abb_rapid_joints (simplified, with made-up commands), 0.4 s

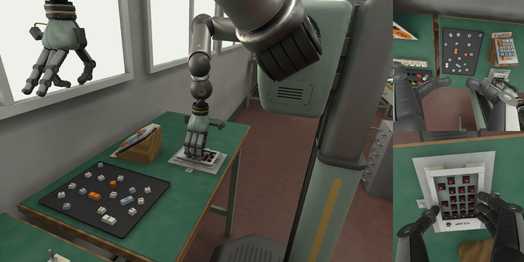R joints 96 4 -113 119 -66 -7 114, 329 24 43, 0 3 -100, 1 100 3, 73, tips 0 -47 145, 23 44 146, 0 44 146, -23 44 146. L joints -37 141 42 94 -79 37 -139, 541 338 332, 0 0 -100, 0 -100 0, 25, tips 0 22 129, 23 -101 131, 0 -20 130, -23 -103 129. Torso joints 708. Base. Camera 51 759 479, 33 -85 -41, -93 -38 3
T_ROB_R: MoveAbsJ [95.8,3.5,-113.0,119.2,-65.8,-6.5,113.7], v10, fine, tool0;
T_ROB_R: g_MoveTo 73.0;
T_ROB_R: Set_thumb [0.0,-46.7,145.0];
T_ROB_R: Set_index [23.0,44.3,146.4];
T_ROB_R: Set_middle [0.0,44.0,146.4];
T_ROB_R: Set_ring [-23.0,43.9,146.4];
T_ROB_L: MoveAbsJ [-37.3,140.8,42.0,93.7,-78.7,37.4,-138.7], v10, fine, tool0;
T_ROB_L: g_MoveTo 24.5;
T_ROB_L: Set_thumb [0.0,22.2,129.3];
T_ROB_L: Set_index [23.0,-100.9,130.8];
T_ROB_L: Set_middle [0.0,-20.1,130.4];
T_ROB_L: Set_ring [-23.0,-102.6,128.8];
Set_torso [707.6];
Set_base [0.0,0.0,0.0];

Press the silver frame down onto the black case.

T_ROB_R: MoveAbsJ [94.2,3.1,-114.2,118.1,-65.2,-7.9,112.7], v20, fine, tool0;
T_ROB_R: g_MoveTo 72.5;
T_ROB_R: Set_thumb [0.0,-45.8,145.0];
T_ROB_R: Set_index [23.0,43.3,146.4];
T_ROB_R: Set_middle [0.0,44.5,146.4];
T_ROB_R: Set_ring [-23.0,44.4,146.4];
T_ROB_L: MoveAbsJ [-37.5,141.0,41.9,93.4,-78.7,37.5,-138.9], v10, fine, tool0;
T_ROB_L: g_MoveTo 24.3;
T_ROB_L: Set_thumb [0.0,22.1,128.8];
T_ROB_L: Set_index [23.0,-103.2,128.5];
T_ROB_L: Set_middle [0.0,-20.4,130.6];
T_ROB_L: Set_ring [-23.0,-102.6,128.7];
Set_base [0.0,0.1,0.0];
